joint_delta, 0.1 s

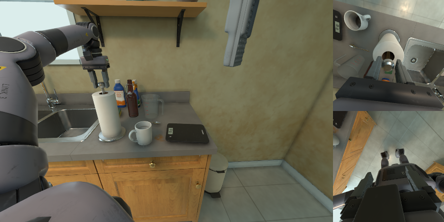R joints 161 -9 -111 56 -15 109 -117, 275 48 1323, 0 0 -100, 0 -100 0, 94. L joints -19 124 13 44 -62 103 -166, 354 664 1187, 5 4 -100, -73 69 0, 40. Torso joints 367. Camera 127 61 1324, 68 60 -43, 66 -75 0

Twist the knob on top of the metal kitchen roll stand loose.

L500500499500500500505488
